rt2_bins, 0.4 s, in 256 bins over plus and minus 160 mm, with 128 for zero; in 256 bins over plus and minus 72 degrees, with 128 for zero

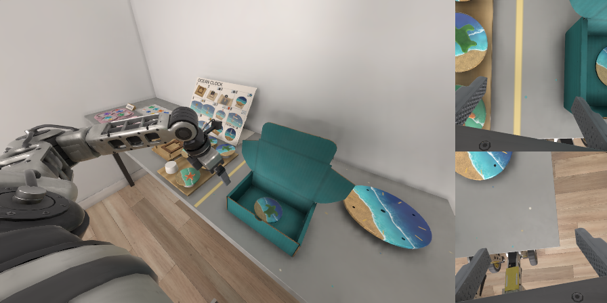R 343 -300 267, 17 0 -98, 0 -100 0, 104. L 393 280 104, 35 -10 -93, -28 -96 0, 104. Base. Camera 113 48 450, 67 44 -59, 55 -83 0

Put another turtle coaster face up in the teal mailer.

0 128 128 128 128 128 128 14 109 185 124 128 128 115 14 128 128 128
